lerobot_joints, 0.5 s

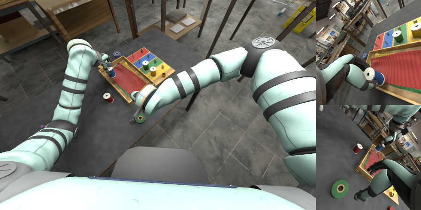R joints 94 22 -94 114 60 -78 110, 371 108 111, 1 0 -100, 77 64 1, 66, tips 12 0 105, 18 79 106, 3 79 105. L joints 34 29 -3 104 55 -110 57, 561 283 131, 0 0 -100, -100 -9 0, 29, tips 12 -17 104, 17 -59 105, 3 -59 105. Torso joints 221. Base. Camera 141 5 583, 44 3 -90, 5 -100 -1
{"right_j1.pos": 93.6, "right_j2.pos": 22.0, "right_j3.pos": -93.7, "right_j4.pos": 113.6, "right_j5.pos": 59.7, "right_j6.pos": -78.0, "right_j7.pos": 109.5, "right_grip.pos": 82, "right_thumb_x.pos": 12.3, "right_thumb_y.pos": -0.3, "right_thumb_z.pos": 104.8, "right_index_x.pos": 17.9, "right_index_y.pos": 78.6, "right_index_z.pos": 105.8, "right_middle_x.pos": 3.1, "right_middle_y.pos": 78.5, "right_middle_z.pos": 105.4, "left_j1.pos": 33.8, "left_j2.pos": 28.8, "left_j3.pos": -2.7, "left_j4.pos": 104.5, "left_j5.pos": 55.1, "left_j6.pos": -109.7, "left_j7.pos": 57.2, "left_grip.pos": 36, "left_thumb_x.pos": 12.5, "left_thumb_y.pos": -17.5, "left_thumb_z.pos": 104.2, "left_index_x.pos": 17.3, "left_index_y.pos": -59.3, "left_index_z.pos": 104.9, "left_middle_x.pos": 2.9, "left_middle_y.pos": -58.9, "left_middle_z.pos": 104.6, "t1.pos": 221.1, "forward.pos": 0.0, "left.pos": 0.0, "turn_left.pos": 0.0}

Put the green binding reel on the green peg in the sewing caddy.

{"right_j1.pos": 86.9, "right_j2.pos": 16.5, "right_j3.pos": -99.0, "right_j4.pos": 111.1, "right_j5.pos": 50.8, "right_j6.pos": -78.8, "right_j7.pos": 113.7, "right_grip.pos": 82, "right_thumb_x.pos": 12.4, "right_thumb_y.pos": -0.2, "right_thumb_z.pos": 104.8, "right_index_x.pos": 17.9, "right_index_y.pos": 78.3, "right_index_z.pos": 105.7, "right_middle_x.pos": 3.2, "right_middle_y.pos": 78.2, "right_middle_z.pos": 105.4, "left_j1.pos": 34.0, "left_j2.pos": 28.8, "left_j3.pos": -2.5, "left_j4.pos": 104.8, "left_j5.pos": 55.4, "left_j6.pos": -110.3, "left_j7.pos": 57.5, "left_grip.pos": 18, "left_thumb_x.pos": 13.8, "left_thumb_y.pos": -33.6, "left_thumb_z.pos": 100.4, "left_index_x.pos": 17.4, "left_index_y.pos": -49.2, "left_index_z.pos": 102.4, "left_middle_x.pos": 3.3, "left_middle_y.pos": -53.8, "left_middle_z.pos": 103.0, "t1.pos": 219.3, "forward.pos": 0.1, "left.pos": -0.1, "turn_left.pos": 0.0}
